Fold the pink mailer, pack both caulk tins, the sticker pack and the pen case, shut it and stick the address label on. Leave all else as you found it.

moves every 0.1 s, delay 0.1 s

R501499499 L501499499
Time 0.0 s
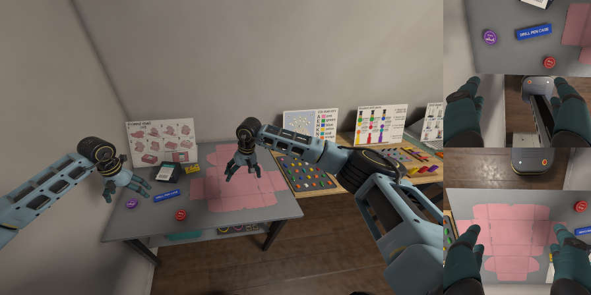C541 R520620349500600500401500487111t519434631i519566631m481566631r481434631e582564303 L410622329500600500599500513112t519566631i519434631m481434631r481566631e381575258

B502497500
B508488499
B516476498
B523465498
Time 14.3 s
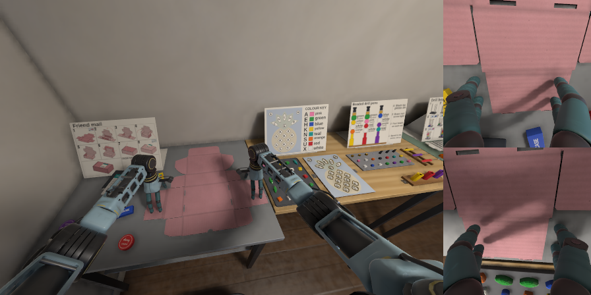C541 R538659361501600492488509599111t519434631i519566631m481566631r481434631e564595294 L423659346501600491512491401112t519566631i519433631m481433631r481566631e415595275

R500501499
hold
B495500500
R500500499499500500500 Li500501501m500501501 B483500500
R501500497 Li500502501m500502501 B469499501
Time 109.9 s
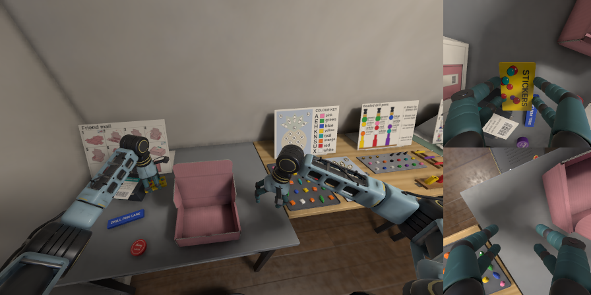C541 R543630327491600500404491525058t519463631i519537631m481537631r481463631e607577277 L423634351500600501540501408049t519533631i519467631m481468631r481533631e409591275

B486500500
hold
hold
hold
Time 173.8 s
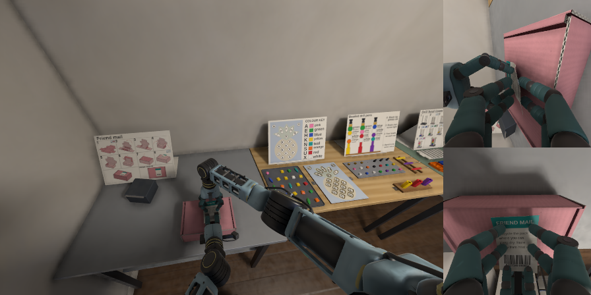C541 R486663337502598480600500510035t519474631i519526631m481525631r481475631e537593295 L488661321491553585506585448006t519506630i519484630m481486631r481510631e451618212

Lt500497498i500496500m500496500r500498499
Lt500503500i500496500r500502500
Lt500506501i500496500m500496500r500506502
Rt500501500 Lt500508502i500495500m500496500r500507502
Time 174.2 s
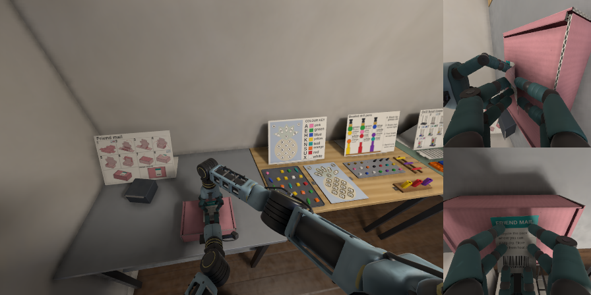C541 R486663337502598480600500510035t519474631i519525631m481525631r481475631e537593295 L487661321491553585506585448008t519505629i519480630m481483631r481508630e451618212

Lt500509503i500495500m500495500r500507502
Rt499501500 L499499500499500500500t500508503i500495500m500495500
L499499501492500499500t500504502i500496500m500495500
L498499502484500497500t499498500m500495500r500498500e499502513
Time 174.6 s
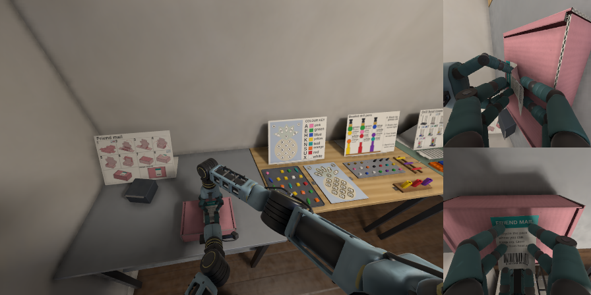C541 R486663337502598480600500510034t519474631i519525631m481525631r481475631e537593295 L487661321491553584506585447023t519514632i519474630m481477631r481516632e451618212

Ri500499500 L499499502477500496500t499493499r500495499
L499499502474501495500t499492498r500494498e498504527
L500498502473501495500t499490496r500493497e496504534
Rt500501501 L500498502473501495500t500491495r500494497e492504540
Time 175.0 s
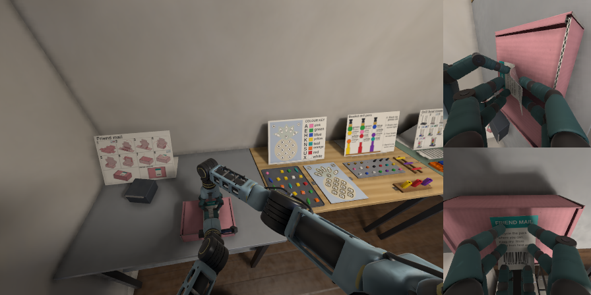C541 R486663337502598480600500510034t518475631i519525631m481525631r481475631e537593295 L487662321493573568509568428019t518508631i519473630m481473631r481512631e451620220

L499498502473501495500r500496499e495502542
L499498502474501495500t500500499r500500501e496499542
Ri500499500 L500498499481501496500t501506502r500503502
Rt500499500 L501498495t501511504r500506502
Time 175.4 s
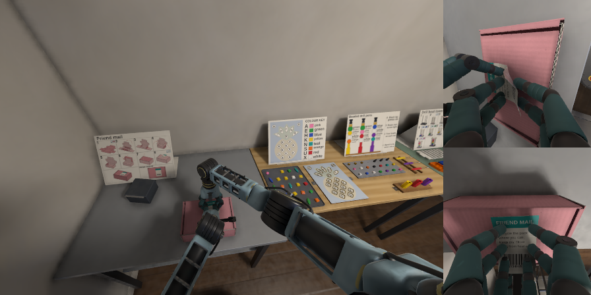C541 R486663337502598480600500510033t518476631i519525631m481525631r481475631e537593295 L487662321498590543511543411014t518502628i519472630m481473631r481507630e450620233

Ri500499500 L501498492t501511504r500507502
L502498490t500511504r500507502
L502498488r500507502
Rt501498501 L502498488t499503501
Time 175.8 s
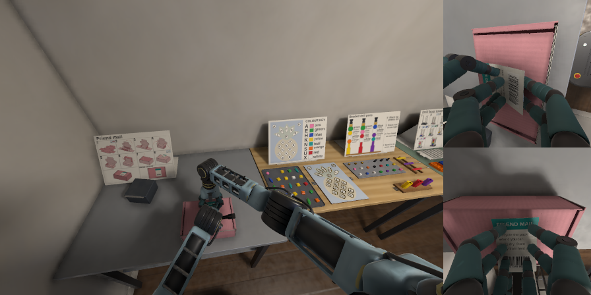C541 R486663336502598480599500510032t518476631i519524631m481525631r481475631e538593294 L487661319499592538511538408024t519513632i519472630m481473631r481512632e450620232

Ri500501501 L502498487t499497499r500505501e503501490
L502498488t499495498r500500499
L501499491t500496498i500499501m500499500r500497499
Rt501498501i500502501 Lt500500499
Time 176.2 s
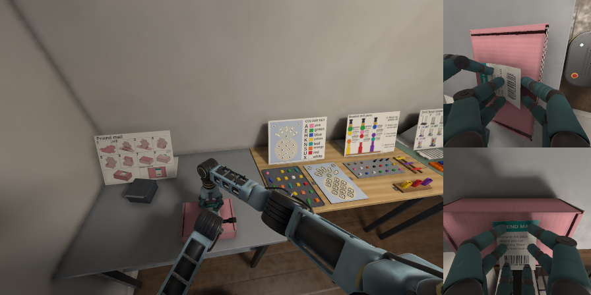C541 R486663337502598480599500510032t518475631i519524631m481525631r481475631e538593295 L488661316499592538511538408023t518511631i519472630m481473631r481515632e450620229

hold
Rt501497500i500503501 Lm500499500
hold
Ri500503501
R501500499i500504501 L500497498504500501500t500513500i500503500m500502500r500513499
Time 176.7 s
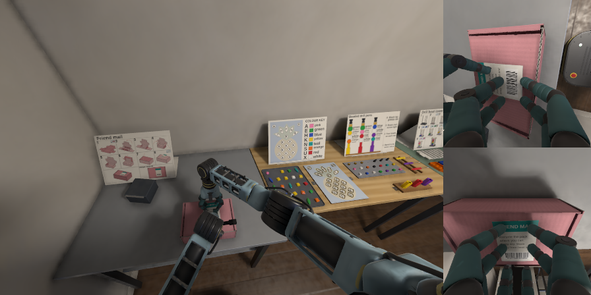C541 R486663337502598480599500510033t519475631i519524631m481525631r481475631e538593295 L488661315499592538511538408024t518512631i519471631m481472631r481513631e450620228

R501491499 L500492493515500503500
R501486498502497501500i500505501 L500487487525499505500t500511500
R501486496508489502500t500500501i500502500 L500484482531500505500r500505500
R500492493514481503500t499501500i500499500 L494483481532502505500m500501500
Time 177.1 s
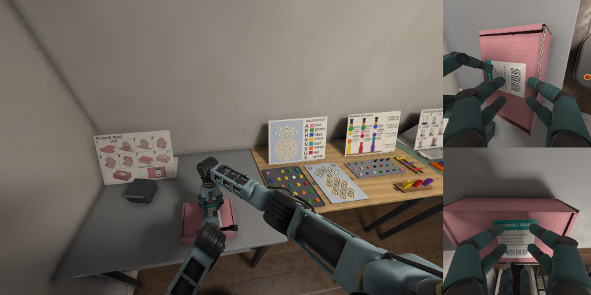C541 R486660336502599483599500514038t519473631i519528632m481525631r481475631e541594294 L488657311495581558510558419035t518525631i519474631m481474631r481525631e445621218

R500497493517477504500t499502500e530510497 L481485482532506504500
R500502495515478504500 L463489486529511503500
R500508496509485503500 L445493490525517501500
R499513497504492501500 L433496497519523500500
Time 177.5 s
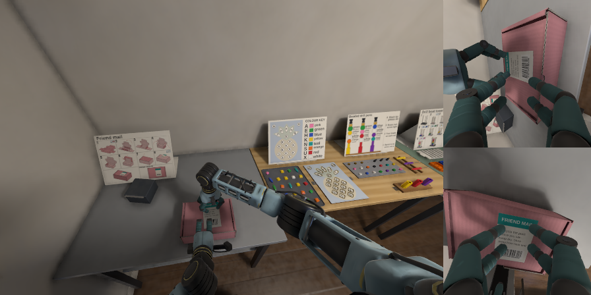C541 R486660335500600501592500538035t518474631i519526632m481525631r481475631e550597294 L477652308501557582501582443035t518525631i519474631m481475631r481525631e423618208

R499516498 L427497505515528499500
R500515498 L426498512511531498500
R501511498 L426498516510532498500
R502506497 L438498515507528499500
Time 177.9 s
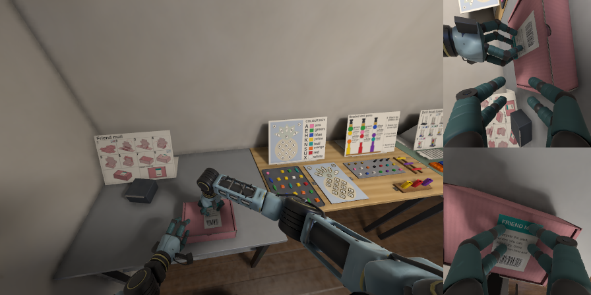C541 R486664335500600503591499540035t518475631i519527631m481525631r481475631e550598293 L454652312531543585486590459035t518525631i519474631m481475631r481525631e391601210

R502506496i500499500 L461498509504518500500
R502501496 L483499504
R503490496i500498500
R503482492t500499500
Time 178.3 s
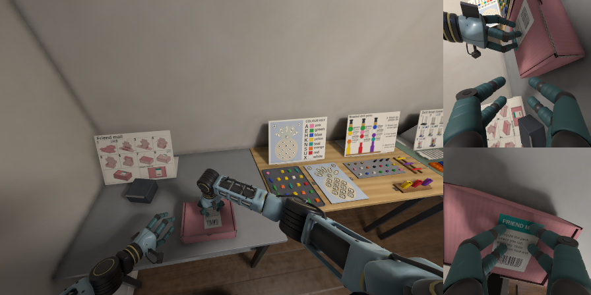C541 R486664334500600503591499540035t518475631i519526631m481525631r481475631e551599292 L444651314544541580480591465035t518525631i519474631m481475631r481525631e385594211

R503479484 L501499499500500500500
R504485475 L501499498
R504494470
R504502474
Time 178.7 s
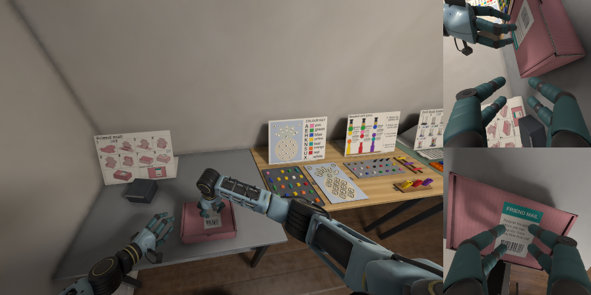C541 R487658329500600503592499540034t518474631i519525631m481525631r481475631e554599292 L444651314544541580480591465035t518525631i519474631m481475631r481525631e385594211

R503509484e505504496
R502515493e501502498
R501519498
R501518498
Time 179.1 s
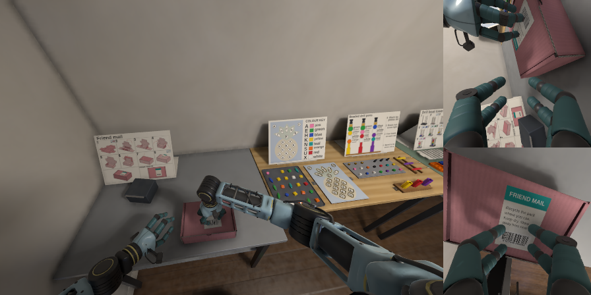C541 R487663323500600502592499540034t518474631i519525631m481525631r481475631e556601290 L444651314544541580480591464035t518525631i519474631m481475631r481525631e385594211

R501513497
R501507495i500501500
R502506494
R502506494
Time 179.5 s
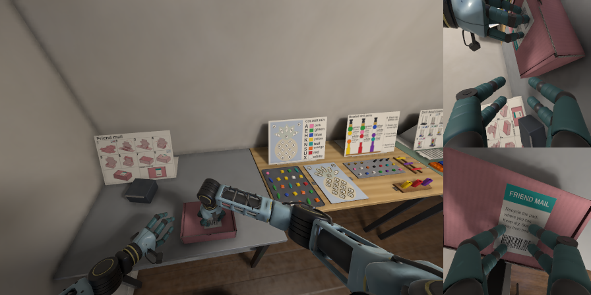C541 R487665323500600503592499540034t519475631i519526631m481526631r481476631e556602289 L444651314544541580480591465035t518525631i519474631m481475631r481525631e385594211

R503506494
R503500494r500498501
R503487494
R506473497499500501500i500499501
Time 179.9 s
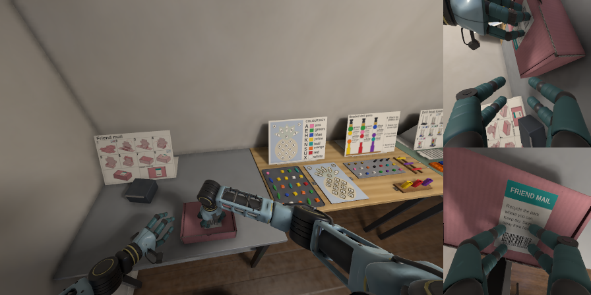C541 R488665322500600503592499540034t519475631i519526631m481526631r481475631e557602289 L444651314544541580480591464035t518525631i519474631m481475631r481525631e385594211

R514461502499500504500i500499500
R530463505499500507500r500501500
R550471509498500511500e559491494
R565479511498500514500e572488485
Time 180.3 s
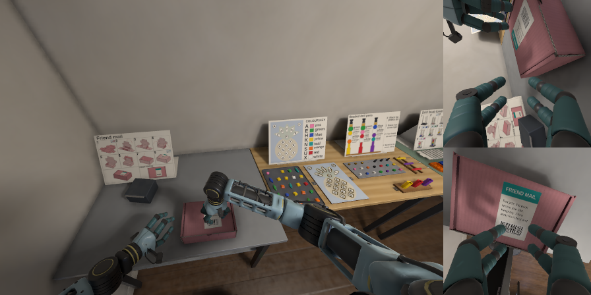C541 R496652323493600502591506540034t518474631i519525631m481526631r481474632e569601288 L444651314544541580480591465035t518525631i519474631m481475631r481525631e385594211

R574484513498500516500e577483477
R576486513498500517500
R576486513497500517500
R564487511498500514500
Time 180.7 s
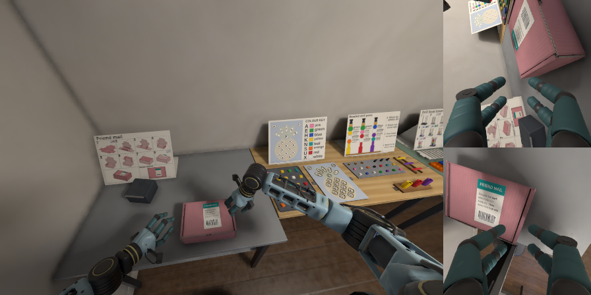C541 R519647327473596500588525540034t518474631i519525631m481525631r481475631e594594279 L444651314544541580480591465035t518525631i519474631m481475631r481525631e384594211

R541491507499500509500
hold
hold
hold
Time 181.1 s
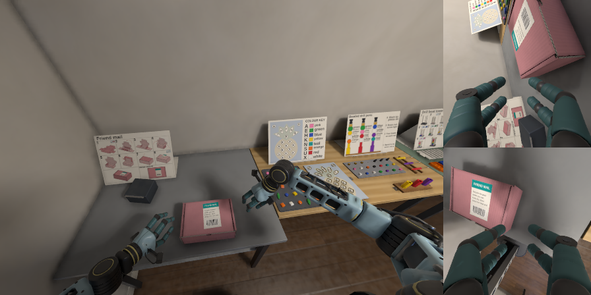C541 R530645329466594499586532540034t518474631i519525631m481525631r481475631e601590274 L444651314544541580480591464035t518525631i519474631m481475631r481525631e384594211

hold
hold
hold
hold
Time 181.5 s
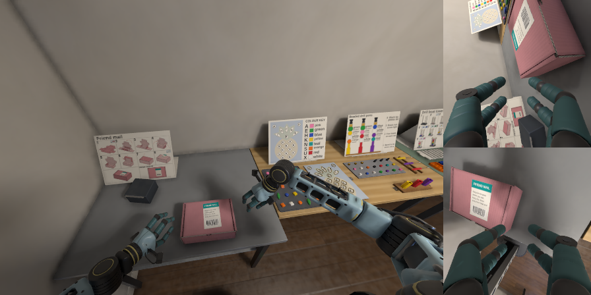C541 R530645329466594499586532540034t518474631i519525631m481525631r481475631e601590274 L444651314544541580480591464035t518525631i519474631m481475631r481525631e384594211

L501499498
R500500498
hold
hold
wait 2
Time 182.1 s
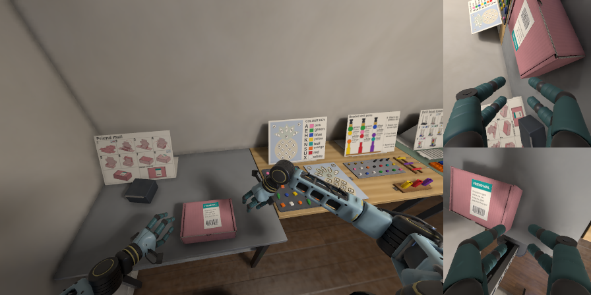C541 R530645328466594499586532540034t518474631i519525631m481525631r481475631e602590274 L444651313544541580480591464035t518525631i519474631m481475631r481525631e384594211

hold
hold
hold
hold
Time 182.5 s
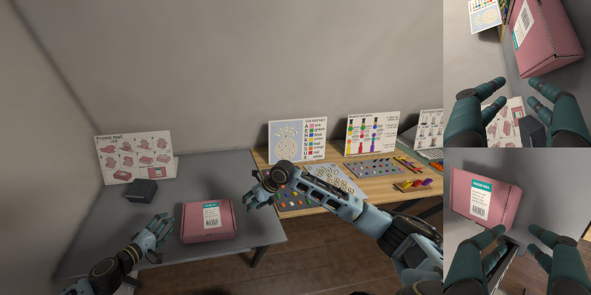C541 R530645328466594499586532540034t518474631i519525631m481525631r481475631e602590274 L444651313544541580480591464035t518525631i519474631m481475631r481525631e384594211

hold
hold
hold
hold
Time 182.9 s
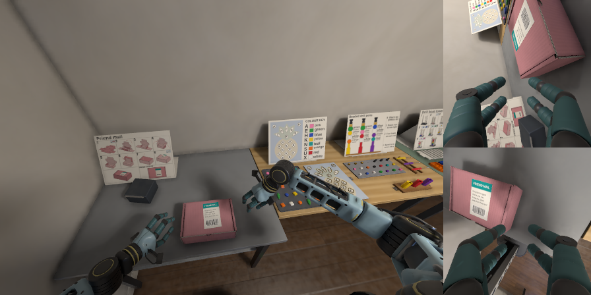C541 R530645328466594499586532540034t518474631i519525631m481525631r481475631e602590274 L444651313544541580480591464035t518525631i519474631m481475631r481525631e384594211

done
